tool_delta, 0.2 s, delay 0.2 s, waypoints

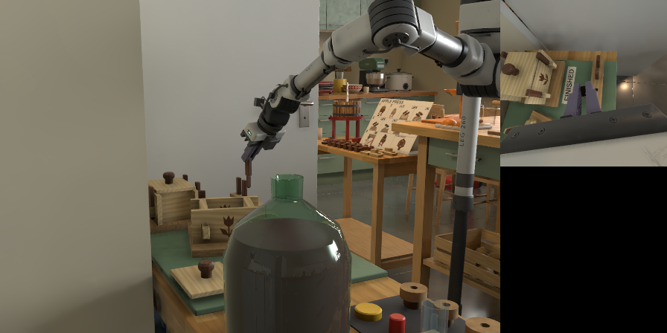R -8 248 1477, -43 75 50, 75 0 66, 9. Base. Camera 432, 0 18 98, 100 1 0

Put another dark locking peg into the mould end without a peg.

R479467467522500475491 B500500500
